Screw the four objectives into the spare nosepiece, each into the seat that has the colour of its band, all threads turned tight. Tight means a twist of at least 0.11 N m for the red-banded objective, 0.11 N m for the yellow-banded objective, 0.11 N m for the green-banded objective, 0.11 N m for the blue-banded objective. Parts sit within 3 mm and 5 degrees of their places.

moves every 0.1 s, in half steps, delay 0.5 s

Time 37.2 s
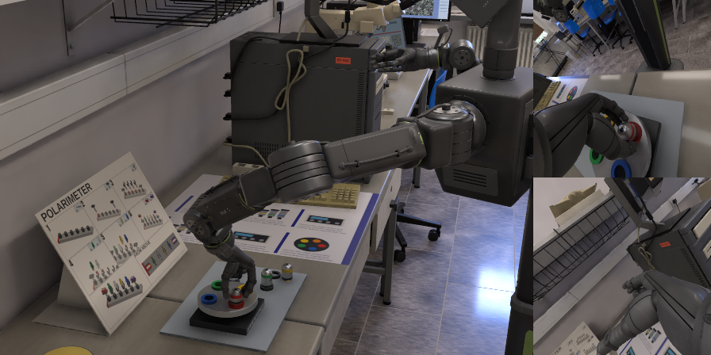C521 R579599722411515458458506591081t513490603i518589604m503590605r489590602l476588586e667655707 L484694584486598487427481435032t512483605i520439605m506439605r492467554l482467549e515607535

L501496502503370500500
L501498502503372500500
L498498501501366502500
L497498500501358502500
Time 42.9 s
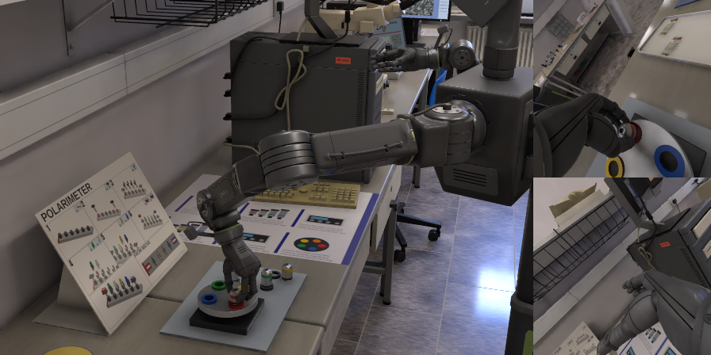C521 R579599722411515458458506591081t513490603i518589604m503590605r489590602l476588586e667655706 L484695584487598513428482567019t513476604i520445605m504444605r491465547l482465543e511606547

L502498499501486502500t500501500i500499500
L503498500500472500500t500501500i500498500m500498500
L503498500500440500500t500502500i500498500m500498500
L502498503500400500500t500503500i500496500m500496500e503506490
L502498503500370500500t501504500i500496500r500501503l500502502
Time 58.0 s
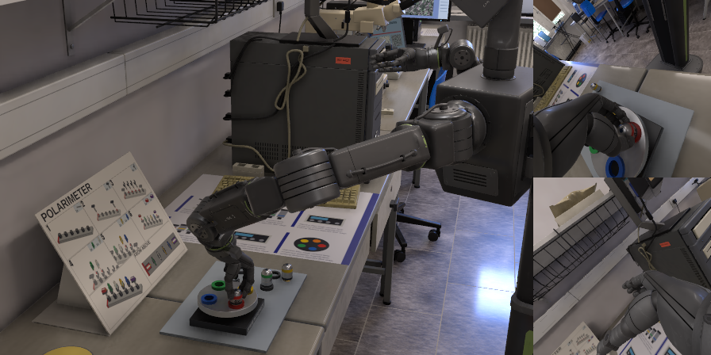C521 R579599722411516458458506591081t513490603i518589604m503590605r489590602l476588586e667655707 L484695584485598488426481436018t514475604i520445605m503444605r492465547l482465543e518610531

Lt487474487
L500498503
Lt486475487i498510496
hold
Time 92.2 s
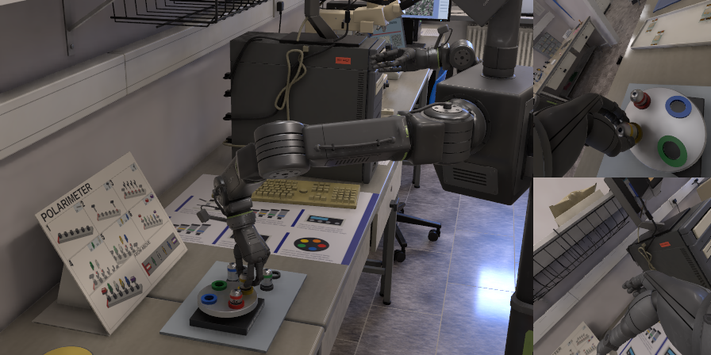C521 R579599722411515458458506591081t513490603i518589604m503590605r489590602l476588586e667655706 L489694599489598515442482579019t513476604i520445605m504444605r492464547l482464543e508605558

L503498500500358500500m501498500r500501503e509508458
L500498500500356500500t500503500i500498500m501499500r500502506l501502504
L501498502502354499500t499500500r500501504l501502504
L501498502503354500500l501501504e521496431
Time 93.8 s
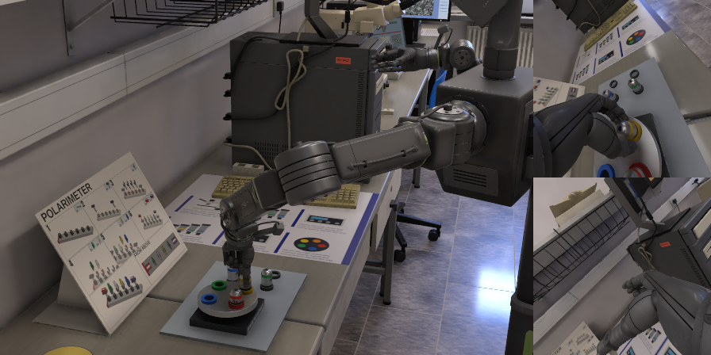C521 R579599722411515458458506591081t513490603i518589604m503590605r489590602l476588586e667655706 L489694599504598480521479404031t513482605i520439605m505439605r492466555l482467550e518606530

L499498498500352503500
L500498497500354503500e468514564
L503500498498354501500e462494579
L503500498497354500500e457466595
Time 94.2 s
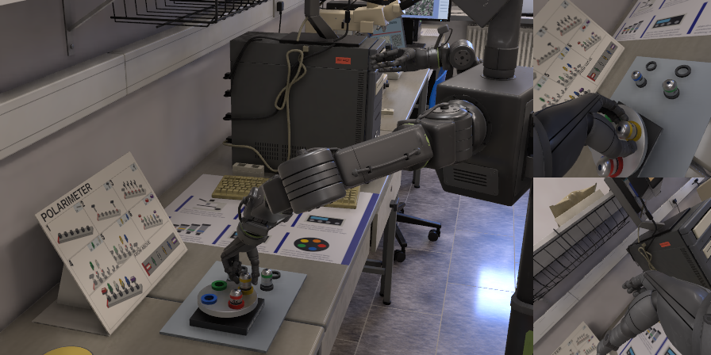C521 R579599722411515458458506591081t513490603i518589604m503590605r489590602l476588586e667655706 L490694599518598489583479448031t513482605i520439605m505439605r492466555l482467550e520608528

L505498496497354500500e458450607
L502496496497378500500e472454582
L501494494496422501500
hold
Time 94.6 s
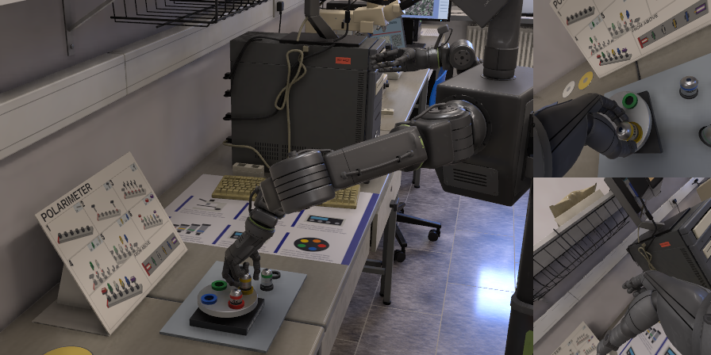C521 R579599722411516458458506591081t513490603i518589604m503590605r489590602l476588586e667655706 L489694599519598506594480528031t513482605i520439605m505439605r492466555l482467550e516612535

hold
L502498499
hold
Lt500496500i499503500m500503500
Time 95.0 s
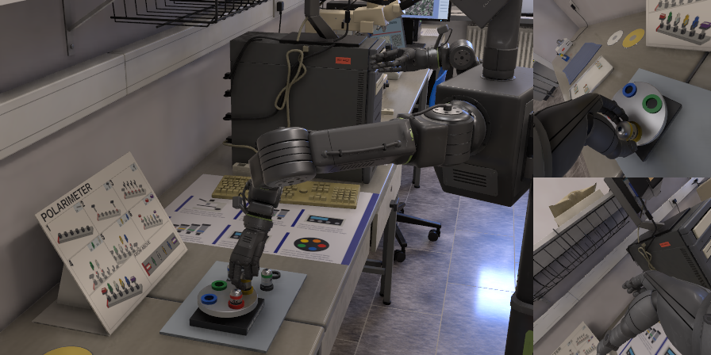C521 R579599722411515458458506591081t513490603i518589604m503590605r489590602l476588586e667655707 L489694600509598517547481586031t513482605i520439605m505439605r492466555l482467550e510606549

Lt500494500i499505500m500505500
Lt500494500m500505500
L500498497501502502500t500494500i500505500m500505500
L502498499503506500500t500498500i500501500m500501500
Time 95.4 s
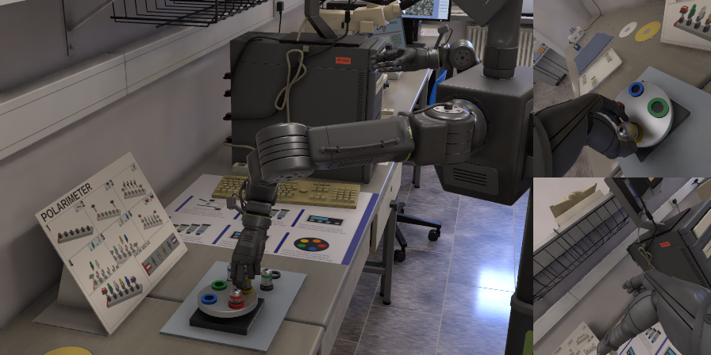C521 R579599722411515458458506591081t513490603i518589604m503590605r489590602l476588586e667655706 L489694599508598517539482590031t513482605i520439605m505439605r492466555l482467550e509605552

L502498499500518500500t501487496i499506498m500506497r500500499l500500499
L500500500500534500500t503475490i499511496m500511495r500500497l501500498
L500500500500572500500i499512496m500512495e504488479
L498498501502608499500t502477491l501499498
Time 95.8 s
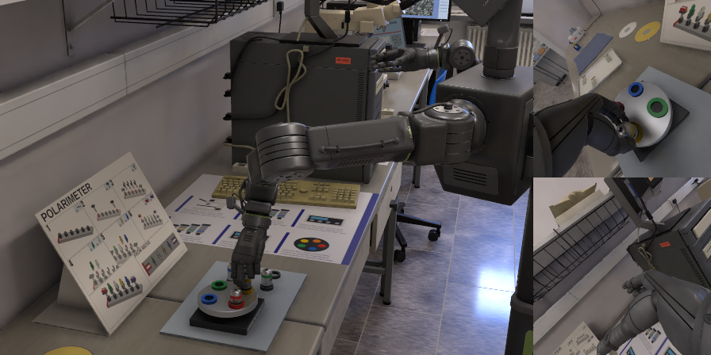C521 R579599722411515458458506591081t513490603i518589604m503590605r489590602l476588586e667655706 L489694599508598517539482590023t513478605i520442605m505443606r492466555l482467550e509605553

L500498503502636499500t502475490i498511497m500512495r500500498l501500498e522498433
L500498503502646499500t503473488i498513496m499514494r500500498e534524412
L502498503501650502500t504470487i498515496m499516494r500500498l500500498e540530407
L501498502501650502500t504469486i498516495m499517493r500500498l500500498
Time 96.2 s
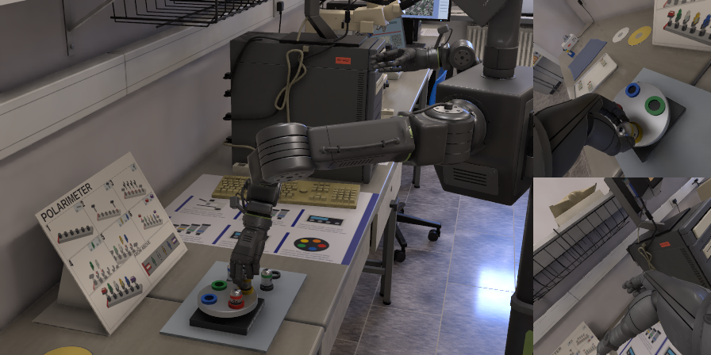C521 R579599722411515458458506591081t513490603i518589604m503590605r489590602l476588586e667655706 L489694599510598516550482584020t513476605i520444605m505444605r492466553l482467549e509604552

L503498500501650502500r500500498
L504498502500648500500r500500498l500500498e530506450
L504498502500644500500
L504498499502636499500
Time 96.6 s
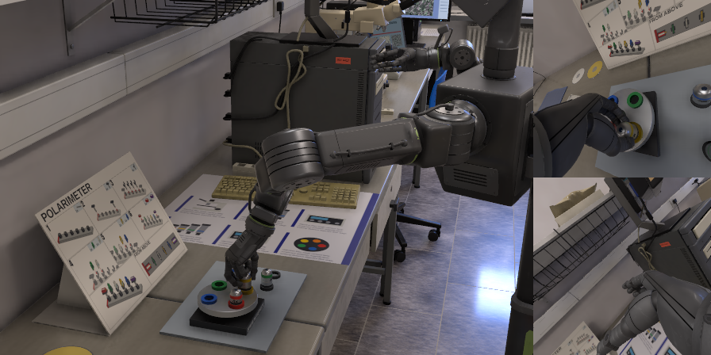C521 R579599722411515458458506591081t513490603i518589604m503590605r489590602l476588586e667655706 L489694599519598505595480526019t512476604i520444605m505443605r492466551l483467547e512604542

L504498499503630500500
L503498500501626502500r500499499l500499499
L504498499501628502500
L504498499500636500500
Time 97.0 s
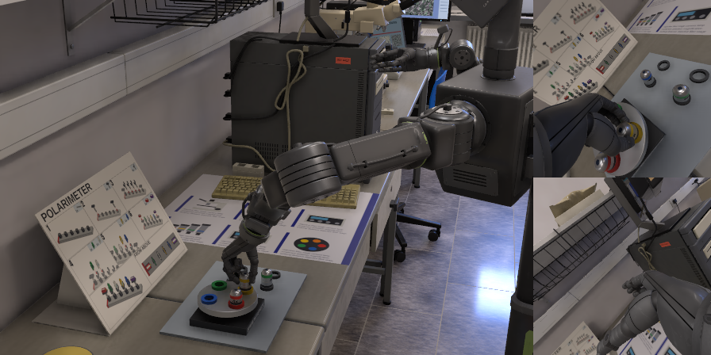C521 R579599722411516458458506591081t513490603i518589604m503590605r489590602l476588586e667655706 L489694599516598488581480444019t512476604i520445605m504444605r492466549l482467544e518606530

L504498499499644498500
L504498499499648498500r499499499l500499500
L503498498499650498500
L505498496499652498500e468506577
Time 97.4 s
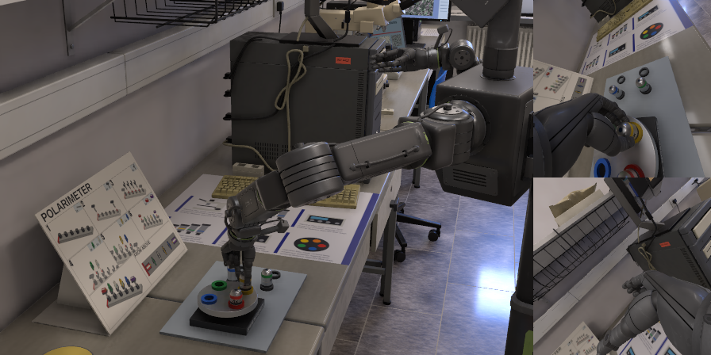C521 R579599722411515458458506591081t513490603i518589604m503590605r489590602l476588586e667655706 L489694599503598481520481404019t513476604i520444605m504444605r492466548l482467543e519606529

L505498496499652498500
L504498495497652500500e472490582
L504498495497650500500e476482578
L502498493497650500500t496470486i498517494m502514494r500499500e482474569
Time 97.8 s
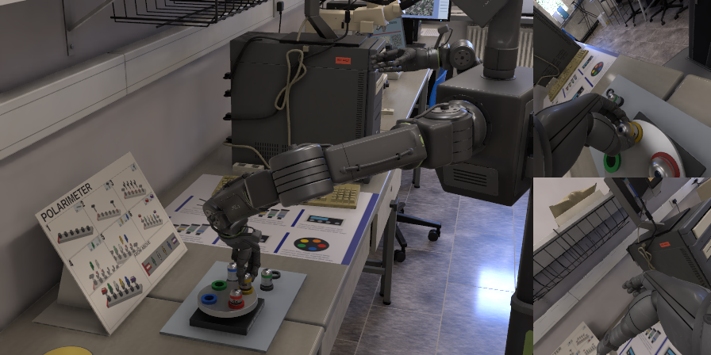C521 R579599722411515458458506591081t513490603i518589604m503590605r489590602l476588586e667655706 L489694599488598485443480420019t513476604i520444605m504444605r492465547l482466543e516609535

L501498492497632500500t491471486i498518494m502512494e486472558
L500498490497588500500t486472486i498519493
Lt482473487
Lt478475488i499521493
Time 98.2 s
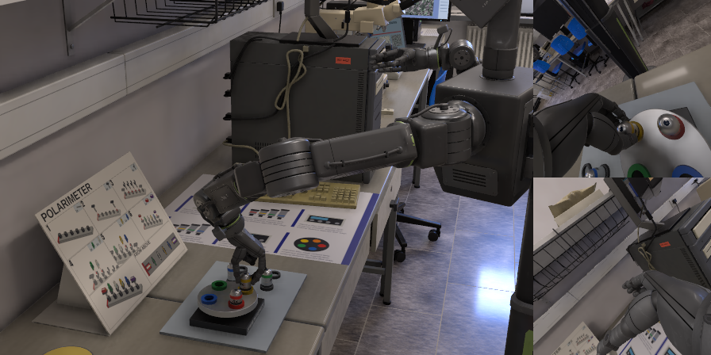C521 R579599722411516458458506591081t513490603i518589604m503590605r489590602l476588586e667655707 L489694600481598500402481493017t520475604i520443605m503446605r491464547l482465543e511610547

hold
hold
Lt485478490i500519494m501507496
Lt492491498i500508498m501503498
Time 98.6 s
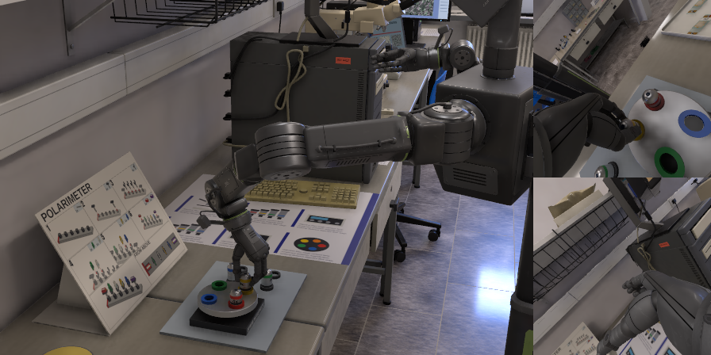C521 R579599723411515458458507591081t513490603i518589604m503590605r489590602l476588586e667655706 L490694601485598512419481556011t530470602i518442605m503451604r491464547l482465543e508606557

Lt500501500i500499500m500499500
L497494492498496504500i500499500
L497476492498470504500t499502500i500499500m500498500
L499458496498440501500t499503500i500499500m500497500
L508454514500408500500t499505500i500496500m500496499e503482475
L519464538500388500500t492513502i501491500m501489499r500500503l500501503
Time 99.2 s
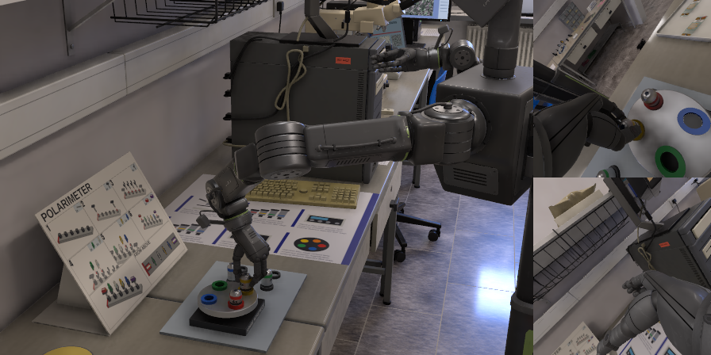C521 R579599722411515458458506591081t513490603i518589604m503590605r489590602l476588586e667655706 L490694600486598512421482558011t530470602i518442605m503451604r491464547l482465543e508606557

L529486561500378500500t488516502i501489500m502484500r500502505
L533504573500374500500t488513502i502493500m502488501r500501503l501502505e501504494
L535516576502372499500t491508501i501498500r500502505e500504497
L535524576502372499500t494503500i501502500m501499500l500500502e500506500
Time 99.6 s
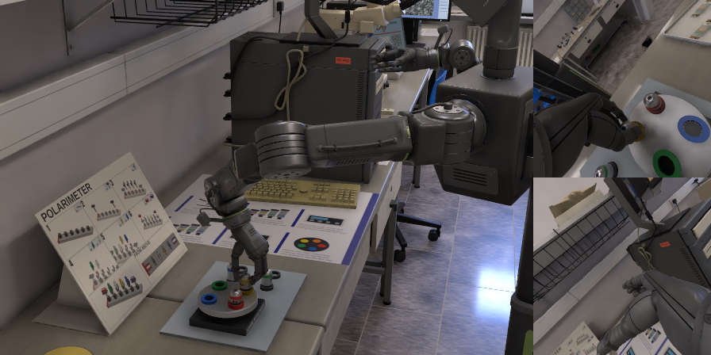C521 R579599722411515458458506591081t513490603i518589604m503590605r489590602l476588586e667655706 L489691599483598509414481547017t530472602i518439606m502446606r491464547l482465543e508605555

L534526572502376499500r500501504l500500501e502514493
L534528567504384499500i500502500r500500502l500500502
L528528557504400499500t499501500e500516503
L522526546504418499500e499516506
